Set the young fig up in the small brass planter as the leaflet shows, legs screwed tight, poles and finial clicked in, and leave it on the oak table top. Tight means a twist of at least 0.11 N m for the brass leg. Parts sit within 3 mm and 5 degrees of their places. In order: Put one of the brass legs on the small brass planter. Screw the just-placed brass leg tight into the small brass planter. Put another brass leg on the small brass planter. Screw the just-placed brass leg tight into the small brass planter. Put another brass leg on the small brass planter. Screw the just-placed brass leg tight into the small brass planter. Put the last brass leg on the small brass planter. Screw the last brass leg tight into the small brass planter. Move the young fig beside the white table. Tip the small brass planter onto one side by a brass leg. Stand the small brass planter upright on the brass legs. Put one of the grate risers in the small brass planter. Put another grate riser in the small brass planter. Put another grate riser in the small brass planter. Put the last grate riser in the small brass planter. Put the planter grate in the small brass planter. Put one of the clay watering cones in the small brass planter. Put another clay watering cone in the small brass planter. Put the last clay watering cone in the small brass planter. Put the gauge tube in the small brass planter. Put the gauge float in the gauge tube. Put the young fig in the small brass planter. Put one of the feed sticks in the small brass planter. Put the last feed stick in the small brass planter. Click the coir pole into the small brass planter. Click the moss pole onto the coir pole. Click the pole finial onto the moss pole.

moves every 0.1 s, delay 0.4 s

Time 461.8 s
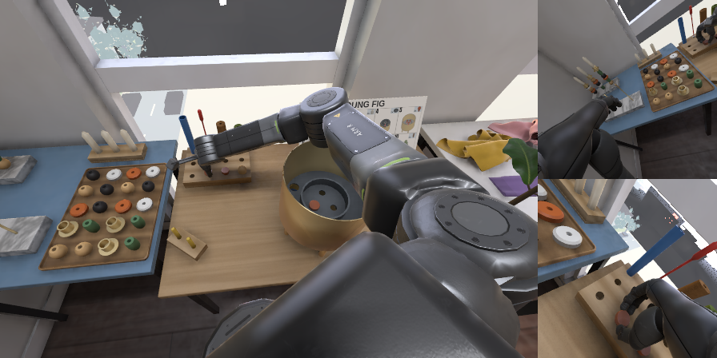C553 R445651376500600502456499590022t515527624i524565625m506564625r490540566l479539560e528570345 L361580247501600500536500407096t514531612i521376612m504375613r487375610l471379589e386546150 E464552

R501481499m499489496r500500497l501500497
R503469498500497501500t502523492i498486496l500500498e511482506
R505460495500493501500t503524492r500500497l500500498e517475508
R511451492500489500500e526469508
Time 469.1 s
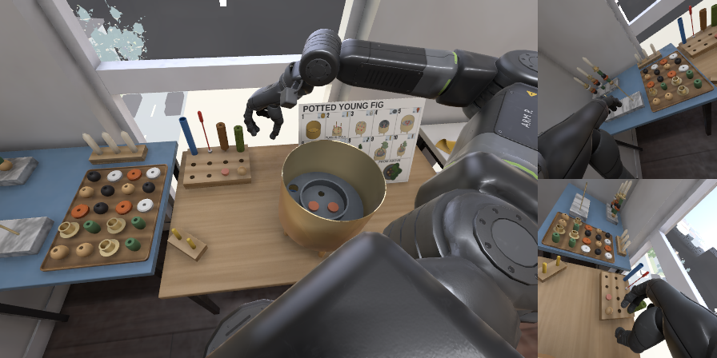C553 R490594363500600499416500555032t514523624i524570626m507570625r490540566l479539560e585543335 L361581247500600500536500407096t514531612i521376612m504375613r487375610l471379589e385547150 E464552

R464554517502539500500e426526515
R470559513501536500500e431534506
R476560509501532500500e438537498
R484556506501526499500e450534493
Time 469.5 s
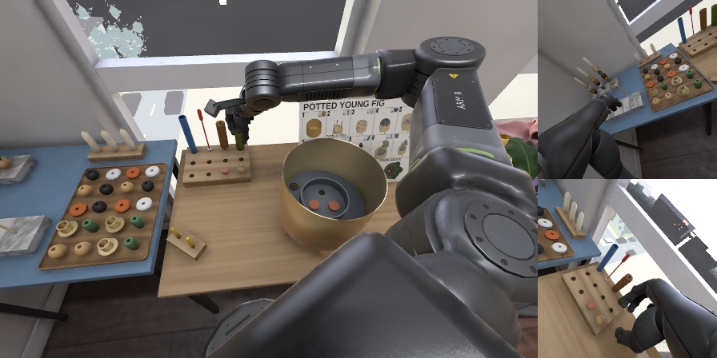C553 R473609372500600499461501592032t514523624i524570626m507570625r490540566l478539560e558548347 L361580247500600500536500407096t514531612i521376612m504375613r487375610l471379589e386547150 E464552

R492549503501519499500e464528492
R498537501501511500500
R500525500501505500500
R501512500
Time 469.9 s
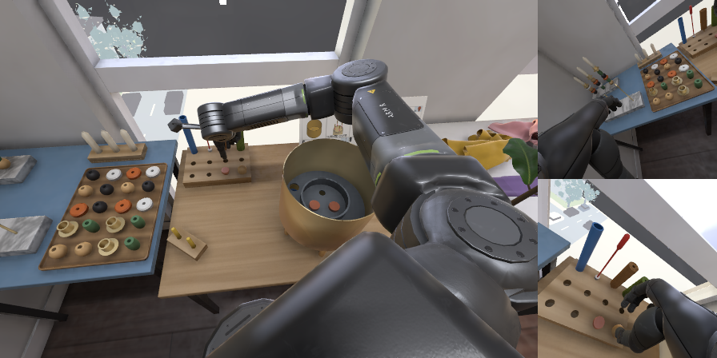C553 R461633378500600499509501600032t514523624i524570626m507570625r490540566l478539560e533562347 L361580247500600500536500407096t514531612i521376612m504375613r487375610l471379589e386547150 E464552

hold
hold
hold
hold
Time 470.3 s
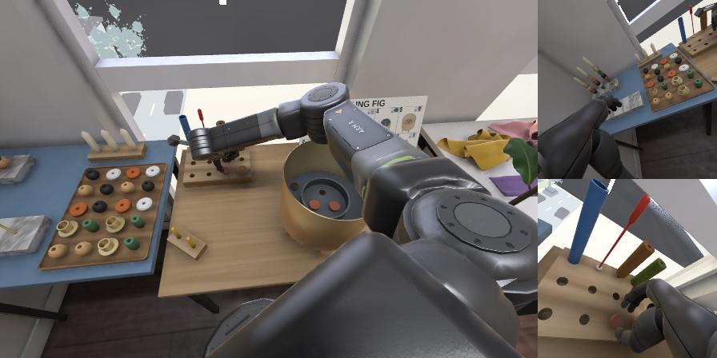C553 R460646378500600500524500597032t514523624i524570626m507570625r490540566l478539560e527568345 L361580247501600500536500407096t514531612i521376612m504375613r487375610l471379589e386547150 E464552

R502499500
R503499499
hold
hold
R501500500i500498500m500499500
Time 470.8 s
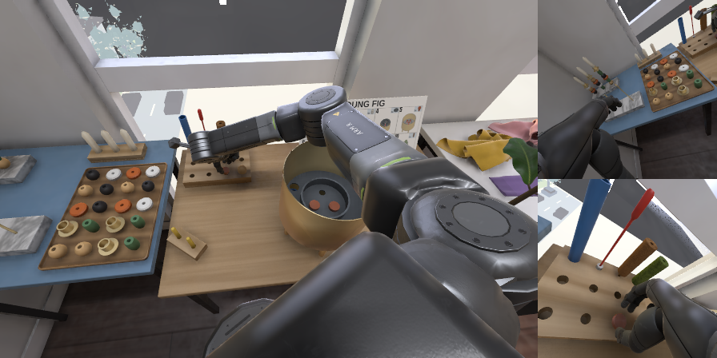C553 R460647378500600500524499597032t514523624i524570626m507570625r490540566l478539560e527568345 L361580247501600500536500407096t514531612i521376612m504375613r487375610l471379589e386547150 E464552

R501504500t501504501i500494500m500495500
R501509500500501499500i500494500m500495500
R501511499t500505500i500493500m500494500
R501510499t500506500m500495500
R502507500t500507498i499496499m500497499
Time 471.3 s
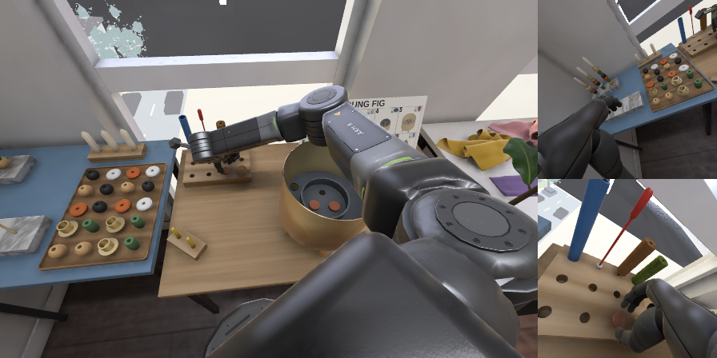C553 R460647378500600501524499597031t514523624i524569626m507569625r490540566l478539560e527569345 L361580247501600500536500407096t514531612i521376612m504375613r487375610l471379589e386547150 E464552

Rt502518495i498492497m499494497r500500498l501501498
Rt503526490i498488495m499489494r500500497
R501499500t502524492i498489496m499490496r500500497l501500497
R501492500m500490496r500500497l500500497
